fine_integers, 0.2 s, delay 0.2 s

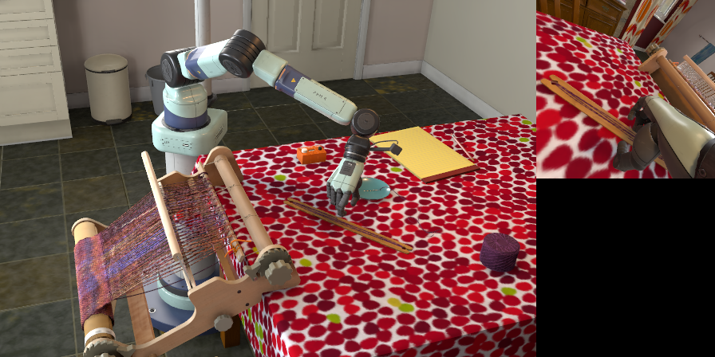R 415 606 798, 3 6 -100, 95 -30 1, 26, tips 16 18 107, 16 75 108, 6 43 74, -10 41 65, -22 40 58. Camera 1797 710 1731, -83 -20 -52, -25 97 3
41502,60594,79770,-25085,-18347,-874,2589,1583,1833,10673,1624,7508,10753,600,4336,7413,-1025,4095,6490,-2201,4021,5822

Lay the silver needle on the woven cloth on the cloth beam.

34441,62284,82713,-21816,-22576,-734,2568,1574,1810,10677,1586,7519,10752,603,4331,7353,-1025,3995,6572,-2103,3919,5913
